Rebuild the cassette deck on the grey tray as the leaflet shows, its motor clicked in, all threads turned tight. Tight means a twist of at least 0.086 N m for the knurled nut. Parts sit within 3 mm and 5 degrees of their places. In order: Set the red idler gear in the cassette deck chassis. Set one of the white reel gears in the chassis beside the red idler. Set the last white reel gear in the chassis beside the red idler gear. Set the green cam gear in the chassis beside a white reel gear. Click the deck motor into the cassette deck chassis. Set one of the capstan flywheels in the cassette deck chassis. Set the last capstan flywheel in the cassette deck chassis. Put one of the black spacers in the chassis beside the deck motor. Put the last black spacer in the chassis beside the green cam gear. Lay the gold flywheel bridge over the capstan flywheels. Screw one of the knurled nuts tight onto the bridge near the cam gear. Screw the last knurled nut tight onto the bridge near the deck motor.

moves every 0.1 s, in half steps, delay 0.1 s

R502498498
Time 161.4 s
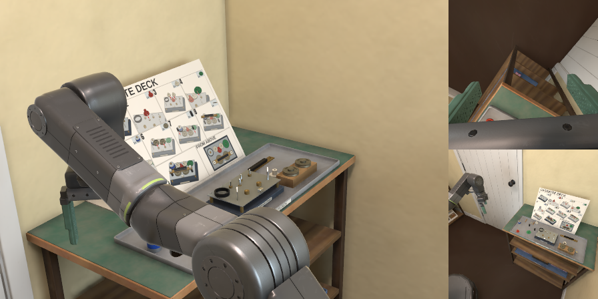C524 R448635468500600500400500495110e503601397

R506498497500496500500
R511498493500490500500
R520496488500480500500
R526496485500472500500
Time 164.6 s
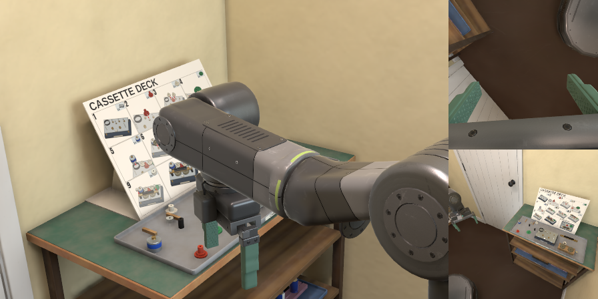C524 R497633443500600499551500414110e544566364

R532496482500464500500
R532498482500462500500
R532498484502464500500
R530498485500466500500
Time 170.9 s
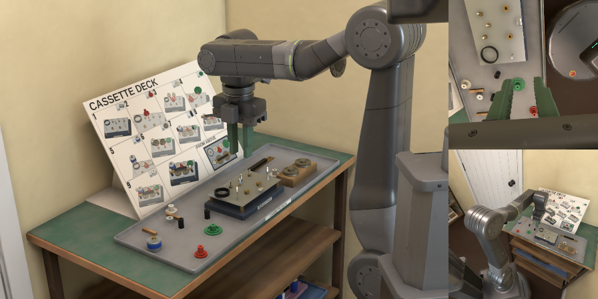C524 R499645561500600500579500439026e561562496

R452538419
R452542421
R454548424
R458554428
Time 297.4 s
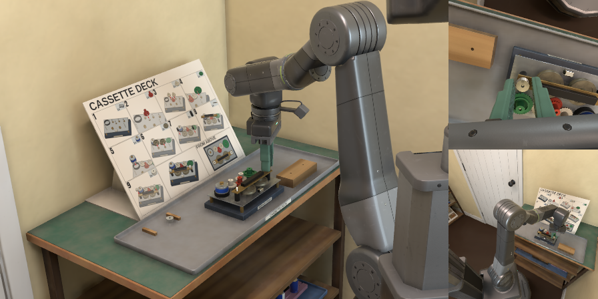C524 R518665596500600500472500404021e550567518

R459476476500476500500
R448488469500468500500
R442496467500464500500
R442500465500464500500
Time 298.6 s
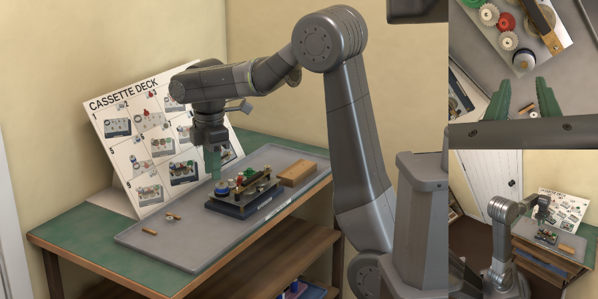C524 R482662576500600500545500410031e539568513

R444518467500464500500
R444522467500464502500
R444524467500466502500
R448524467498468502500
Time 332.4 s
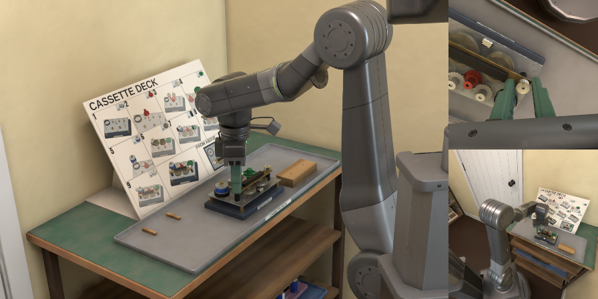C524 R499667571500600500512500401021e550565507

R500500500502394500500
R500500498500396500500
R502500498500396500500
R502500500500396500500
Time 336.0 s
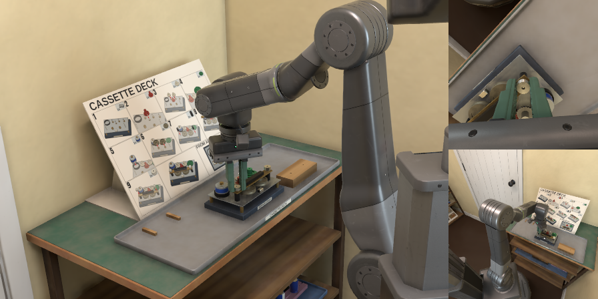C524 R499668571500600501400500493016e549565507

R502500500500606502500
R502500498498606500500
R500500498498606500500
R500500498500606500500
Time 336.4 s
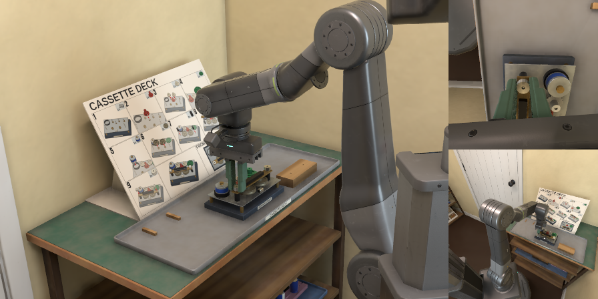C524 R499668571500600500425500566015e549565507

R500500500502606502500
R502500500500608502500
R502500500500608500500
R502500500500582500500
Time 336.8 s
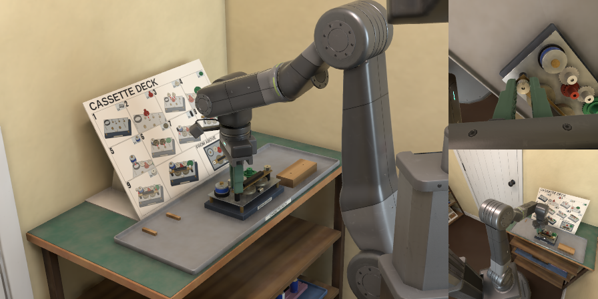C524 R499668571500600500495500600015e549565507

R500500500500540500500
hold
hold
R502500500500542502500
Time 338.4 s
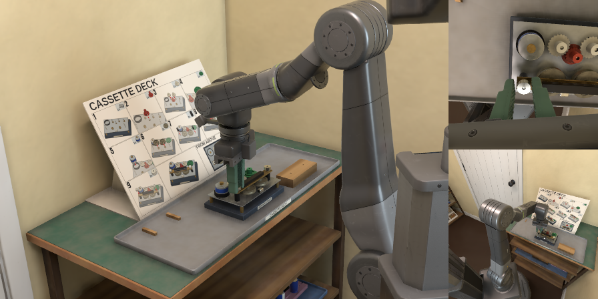C524 R499667571500600501547499588021e550564507

R502470500
R498454500
R494440502500500500540
R484430509500500500540
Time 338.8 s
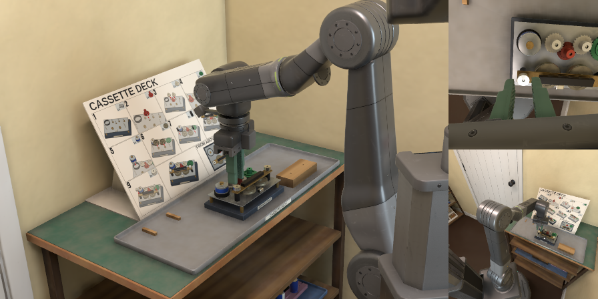C524 R498658571500600501547499588021e552564504

R473428515498500500540
R465436520498500500540
R463448520500500500524
R469462516
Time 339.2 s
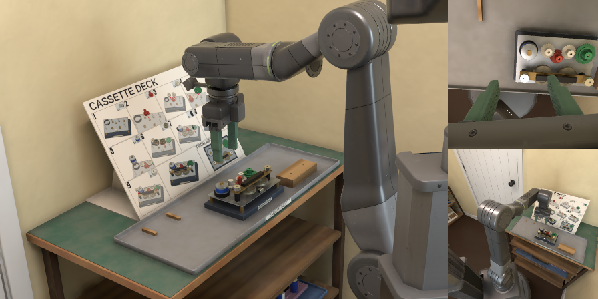C524 R491644575500600500547500588061e550564506

R482476509
R492488504
hold
R500498500
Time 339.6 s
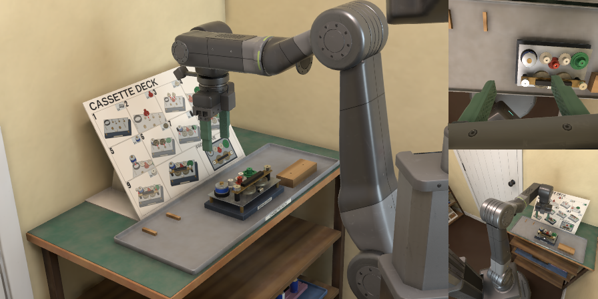C524 R488641577500600500547500588070e548565508

hold
hold
hold
hold
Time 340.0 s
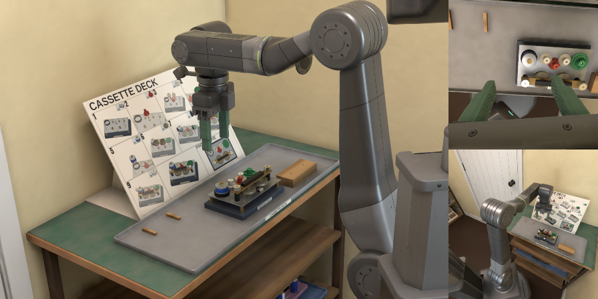C524 R488641577500600500547500588070e548565508

hold
hold
hold
hold
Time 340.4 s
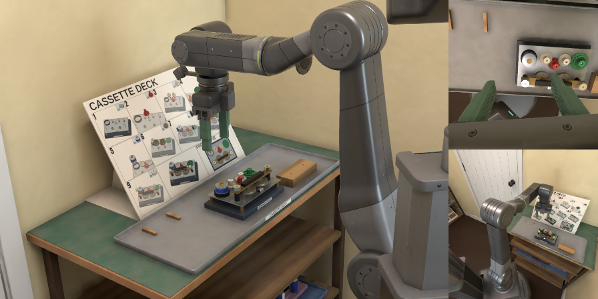C524 R488641577500600500547500588070e548565508

done
